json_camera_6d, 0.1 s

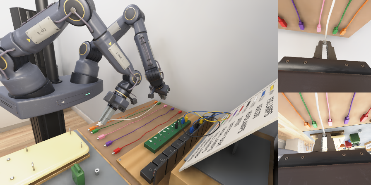R -151 117 575, -53 83 -17, 67 29 -69, 11. L 154 30 880, 37 56 75, -77 -26 58, 11. Base. Camera 382, 7 -94 -34
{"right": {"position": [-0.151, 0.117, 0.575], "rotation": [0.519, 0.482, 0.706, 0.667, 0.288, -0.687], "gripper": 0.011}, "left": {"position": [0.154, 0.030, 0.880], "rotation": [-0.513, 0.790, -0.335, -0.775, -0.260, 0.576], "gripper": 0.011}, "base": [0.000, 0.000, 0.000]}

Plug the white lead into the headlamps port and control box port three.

{"right": {"position": [-0.127, 0.077, 0.565], "rotation": [0.622, 0.426, 0.657, 0.580, 0.313, -0.752], "gripper": 0.000}, "left": {"position": [0.165, -0.007, 0.854], "rotation": [-0.464, 0.754, -0.465, -0.850, -0.230, 0.474], "gripper": 0.000}, "base": [0.000, 0.000, 0.000]}
